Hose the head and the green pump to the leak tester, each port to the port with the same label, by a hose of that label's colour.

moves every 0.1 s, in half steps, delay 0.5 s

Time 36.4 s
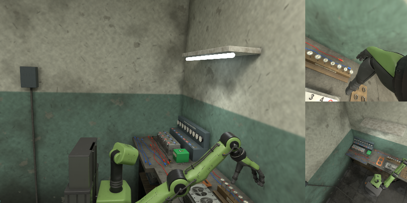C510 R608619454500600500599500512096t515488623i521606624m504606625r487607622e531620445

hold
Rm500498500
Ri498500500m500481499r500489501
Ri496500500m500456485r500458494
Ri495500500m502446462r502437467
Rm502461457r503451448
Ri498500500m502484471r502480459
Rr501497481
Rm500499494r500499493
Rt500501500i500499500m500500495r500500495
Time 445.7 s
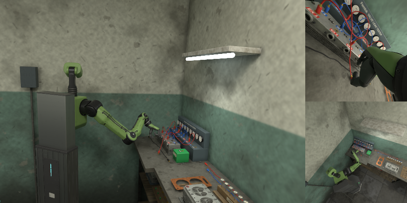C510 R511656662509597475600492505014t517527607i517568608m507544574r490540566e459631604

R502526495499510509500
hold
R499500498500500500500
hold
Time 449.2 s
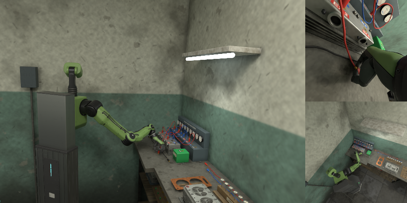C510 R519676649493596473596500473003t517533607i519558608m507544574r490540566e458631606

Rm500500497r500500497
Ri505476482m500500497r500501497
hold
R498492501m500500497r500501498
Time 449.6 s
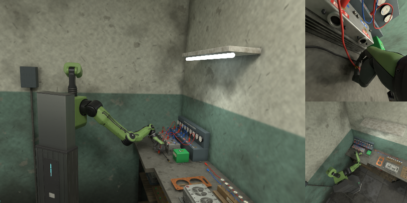C510 R519676649493596473596500473000t516536604i519557607m507544570r490540562e458631606

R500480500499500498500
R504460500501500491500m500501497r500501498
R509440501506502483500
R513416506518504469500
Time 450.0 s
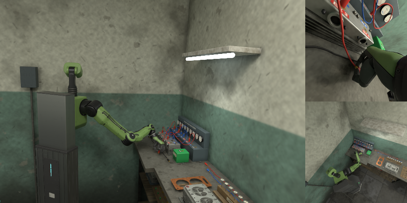C510 R519676649493596473596500473000t516536605i519557608m507544566r490541558e458631606

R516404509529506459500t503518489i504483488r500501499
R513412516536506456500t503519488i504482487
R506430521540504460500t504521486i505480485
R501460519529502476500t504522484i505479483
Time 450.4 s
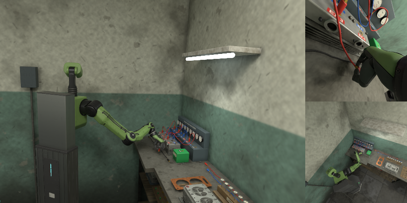C510 R520669650498597475596495473000t517541603i520551605m507545563r490542556e460630604

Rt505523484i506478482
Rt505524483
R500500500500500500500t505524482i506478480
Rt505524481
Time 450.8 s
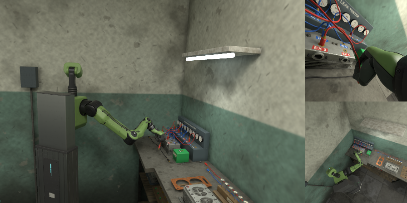C510 R524652653526597497590475466000t517541605i519550607m507545563r490543555e464624594

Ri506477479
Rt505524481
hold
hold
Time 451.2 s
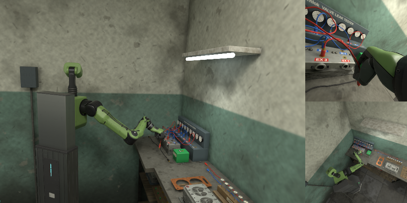C510 R524650655530595503589473464000t517542606i519550608m507545563r490543555e464624592

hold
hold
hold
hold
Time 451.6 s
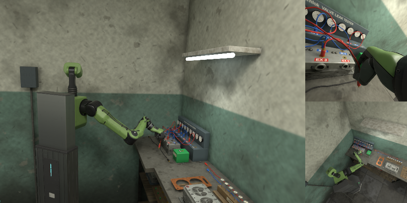C510 R524650655530595503589473464000t517542606i519550608m507545563r490543555e464624592

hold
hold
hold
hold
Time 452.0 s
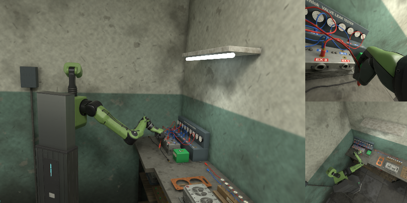C510 R524650655530595503589473464000t517542606i519550608m507545563r490543555e464624592

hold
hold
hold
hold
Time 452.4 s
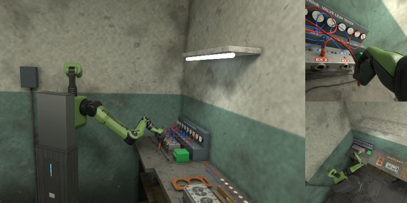C510 R524650655530595503589473464000t517542606i519550608m507545563r490543555e464624592

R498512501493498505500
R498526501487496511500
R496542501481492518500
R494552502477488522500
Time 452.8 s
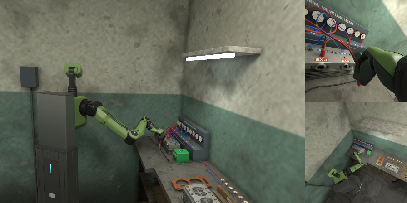C510 R524650655530595503589473464000t517542606i519550608m507545563r490543555e464624592

R490556502475486525500
R486556503476486527500
R481554507478484526500
R480552508478484526500
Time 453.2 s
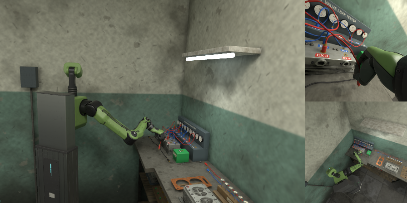C510 R524654654523597496592477468000t517542606i519550608m507545563r490543555e463626595

R483538507484486519500
R489526504490490513500
R494512502496494506500
R496506501497498503500
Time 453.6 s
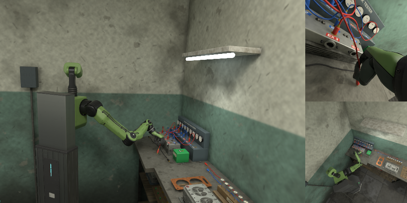C510 R520666655506598481598490481000t517542606i519550608m507545563r490543555e459630602

hold
hold
hold
hold
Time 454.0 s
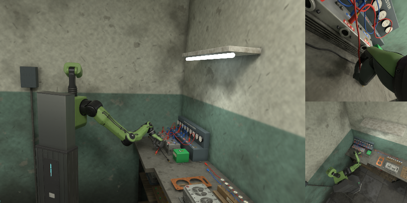C510 R517672655498596473599499489000t517542606i519550608m507545563r490543555e457632606

Rt505522485i505480483m500500501r500500501
Rt501506498i501496496m500498503r500498504
Rt499482507i497521506m500500506r500497507
Rt498471508i496532506m500499506r500499506
Rt497474506r500499506
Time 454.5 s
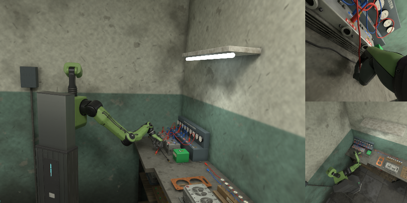C510 R517672655497596472599500489000t517542606i519550608m507545563r490543555e457632606

Rt499484501m499500506r500500504
hold
Rr500500501
Ri500501500m500500501
hold
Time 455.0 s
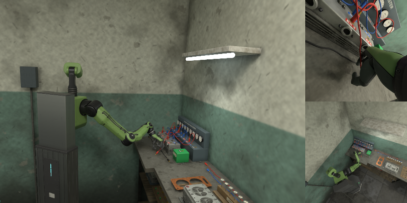C510 R517672655497596472599500489028t515517614i516579614m507543569r490541563e457632606

hold
hold
hold
hold
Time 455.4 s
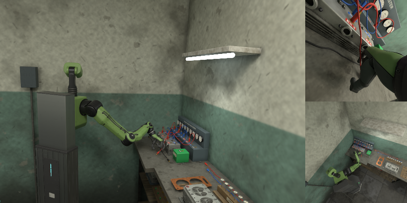C510 R517672655497596472599500489037t515511613i515582614m506544574r490540566e457632606

hold
hold
hold
hold
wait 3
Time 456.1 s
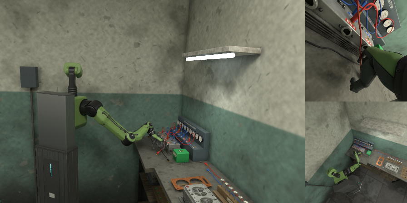C510 R517672655497596472599500489037t515511613i515583614m506544574r490540566e457632606

hold
R500496489499510498500
R502492478499520498500t501503496i501496494
R502484467500530496500t501505494i501495494
R502480461500534494500t501505494i500495495
R500482468498528494500t500501500i499500500
R500486478499518496500t500505500i501494498m500500499r500500499
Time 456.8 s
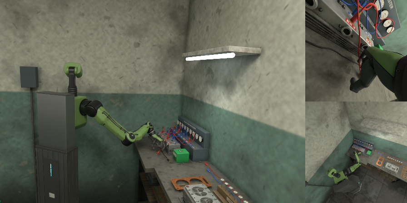C510 R517672655497596472599500489037t515511613i515583614m506544574r490540566e458632606

R500492489499510498500t500500499i500501500m501500500r500500501
R500496494t501507497i501494498m500500499r500500499
Rt500499499i499501501m500500501r500500501
Ri500501500
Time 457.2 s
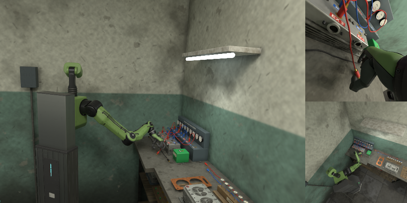C510 R518669648495596473595496469029t516516607i516577608m506544574r490540566e459630605

hold
hold
R500512494500508500500t501504500i501496500
R498526490502514499500t501505500
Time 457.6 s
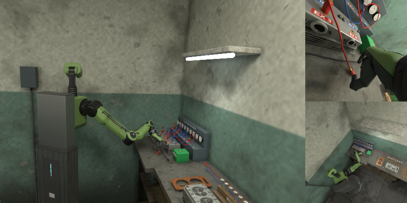C510 R518668646494596473593495463023t516520606i517574607m506544574r490540565e460629604

R498536490501516504500i500495500
R497538493500514506500i500495500
R499528496500510504500t500501500
R498516501501506502500t500501499
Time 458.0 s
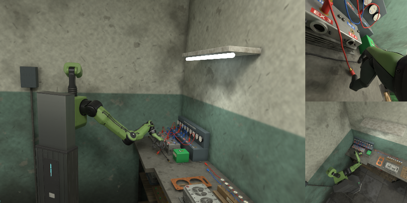C510 R518668646494596473592495461026t516518607i517575607m506544575r490540566e460629604

R500506500501502502500t500503499
R500504500t500503499i500496499m500500499r500500499
R500502500t500502500i500499500
Rt501504500i501496499
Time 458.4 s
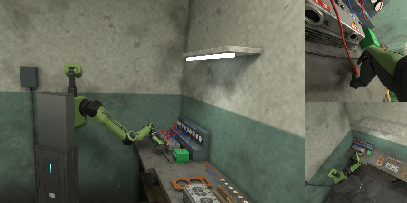C510 R517675644488596475588498452018t517523607i517569607m506544575r490540566e458631607

Rt501501501i500501501m500500501
Rr500500501
hold
R500498500
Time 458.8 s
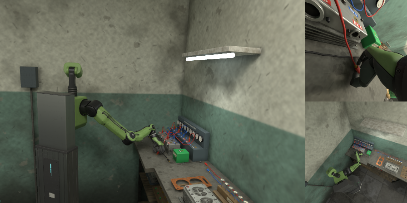C510 R517677644487596475587499452014t517526606i517566607m506544574r490540566e458631607

R500496500t500504500i500496500
Rt500505500i500495500
Ri501495500
R498498501i501495500
Rt500502500i501495500
Ri500495500
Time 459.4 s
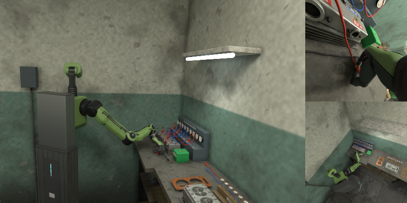C510 R517677644487596475587499452013t518527607i517567608m506544575r490540566e458631607

Ri500499500
Rt501508495i502491494m500500498r500500498
Rt502518489i504483488m500500497r500500497
Rt503524484i505478482m500500497r500500497
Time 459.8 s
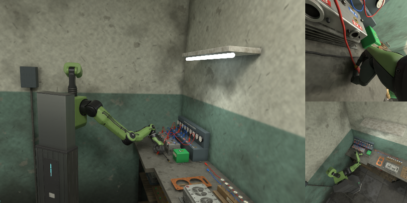C510 R517676645487596475588499452005t518532607i518560608m506544575r490540566e458631607

Rt503523486i505478483m500500497r500500497
Ri505478484m500500497r500500497
Rt502517491i504481488m500500497r500500497
Rt501513494i503484491m500500497r500500497
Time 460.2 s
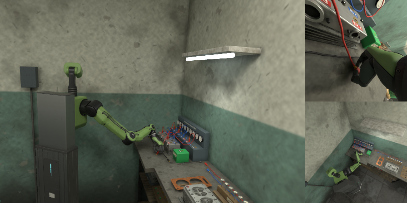C510 R517676645487596475587499452002t518534606i519558608m506544573r490540565e458631607

Rt500509496i502487493m500500497r500501497
Rm500500497r500501497
Rt502510495m500500497r500501497
hold
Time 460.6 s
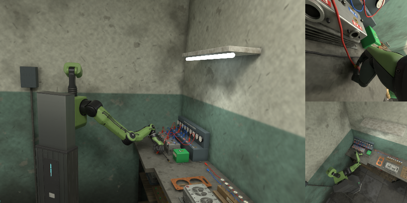C510 R517676645487596475587499452000t518535605i519558608m506544569r490540561e458631607

Rm500501498r500501499
R500498500
R500492500
R502482499499500498500
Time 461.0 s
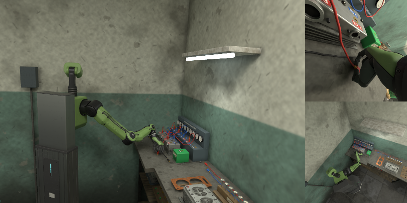C510 R517676645487596475587499452000t516535605i525556608m506544566r490541557e458631607

R507462502503494486500t505510495i496488491r500501500
R510442504511488472500
R513424516521486460500
R513416527531486453500i502488493
